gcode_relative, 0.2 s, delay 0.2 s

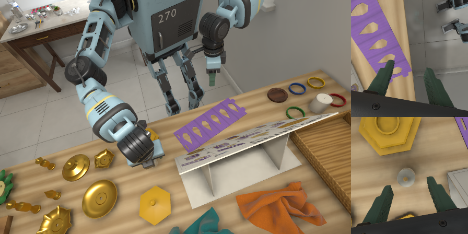R 544 -430 73, -21 5 -98, 25 97 0, 58. L 432 -63 163, -1 0 -100, -81 59 1, 50. Base. Camera 835 -417 659, -54 22 -81, 53 83 -13

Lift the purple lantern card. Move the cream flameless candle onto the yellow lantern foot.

T2 G91 G1 X16.0 Y-13.6 Z-33.8 A0.0 B0.1 C12.4 S50.4
